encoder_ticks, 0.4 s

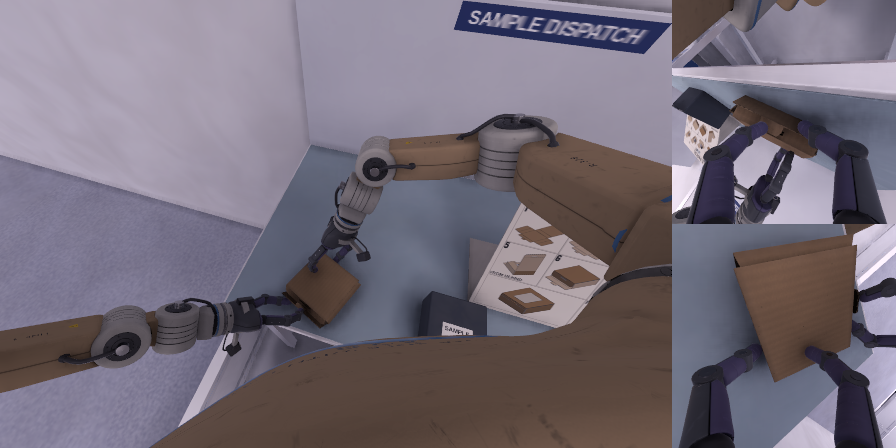R joints 66 21 -93 83 -59 -5 41, 346 -81 40, -10 36 -93, -26 89 37, 50, tips 0 -34 146, 0 33 147. L joints 54 34 -116 99 -2 -4 -6, 272 26 29, 8 -79 -61, 76 45 -48, 35, tips 0 24 146, 0 -27 147. Torso joints 637. Base. Head -18 57. Camera 82 -21 643, 52 -17 -84, -31 -95 0
2796,2282,984,2991,1371,1991,2509,50,0,-34,146,0,33,147,2667,2432,734,3179,2030,1997,1980,35,0,24,146,0,-27,147,637,0,0,2048,1844,2697

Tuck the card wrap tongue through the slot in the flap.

2793,2273,979,2983,1371,1985,2510,51,0,-34,146,0,35,148,2641,2402,726,3271,2076,1716,1974,36,0,27,146,0,-27,147,637,0,0,2048,1846,2696
